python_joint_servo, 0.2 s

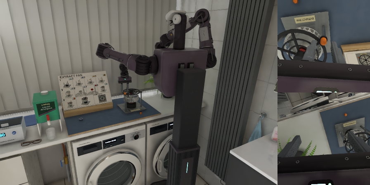R joints 160 5 -133 118 -28 48 -157, 376 -10 378, 0 0 -100, 0 100 0, 110. L joints 110 47 -121 100 -72 11 139, 493 254 213, 0 0 -100, 3 100 0, 34. Torso joints 904. Base. Camera -973 553 739, 90 -26 -34, -28 -96 0
right.servo_j([2.787, 0.084, -2.314, 2.051, -0.485, 0.843, -2.733])
right.gripper.move(0.110)
left.servo_j([1.925, 0.813, -2.115, 1.738, -1.254, 0.191, 2.433])
left.gripper.move(0.034)
torso.move(0.904)
base.move(0.000, 0.000, 0.000)

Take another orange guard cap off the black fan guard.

left.servo_j([1.889, 0.812, -2.119, 1.736, -1.224, 0.157, 2.443])
